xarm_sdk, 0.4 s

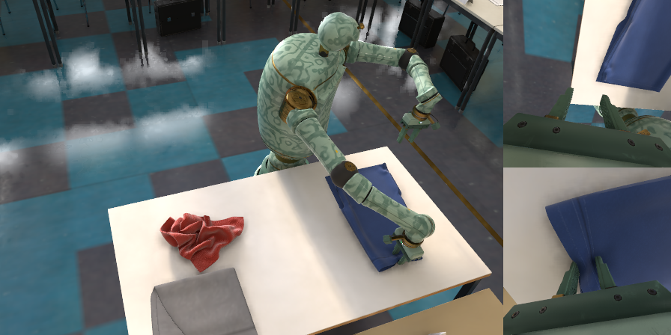R 594 -431 815, -8 10 -99, -69 71 13, 30. L 478 67 940, -13 -12 -98, -70 -69 18, 50. Base. Camera 476 -1517 2150, -28 65 -70, 90 43 4
right.set_servo_cartesian([593.5, -430.9, 815.4, 172.5, 0.6, -135.8])
right.set_gripper_position(235)
left.set_servo_cartesian([478.4, 66.9, 940.4, 169.6, 0.3, -45.7])
left.set_gripper_position(390)
base.move(0.0, 0.0, 0.0)

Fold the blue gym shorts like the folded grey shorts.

right.set_servo_cartesian([590.1, -427.9, 811.8, 171.4, 0.5, -135.8])
right.set_gripper_position(169)
left.set_servo_cartesian([478.9, 66.6, 940.2, 169.6, 0.3, -45.7])
